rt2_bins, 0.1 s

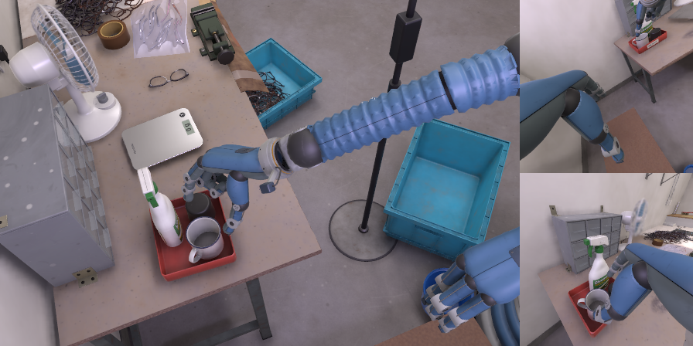R 1037 -472 159, 49 16 -86, 50 -86 12, 69, tips 27 10 198, 27 139 200, 11 70 120, -19 65 107. L 595 -76 194, 0 0 -100, -100 0 0, 154, tips 26 17 196, 37 -167 198, 7 -168 200, -22 -169 194. Camera 1040 122 1149, -13 -54 -83, -94 34 -8

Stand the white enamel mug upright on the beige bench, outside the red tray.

0 131 129 118 128 128 128 141 128 128 128 128 128 128 128 128 128 128 128 128 128 128 128 128 128 128 0 128 128 128 128 128 128 128 128 128 128 128 128
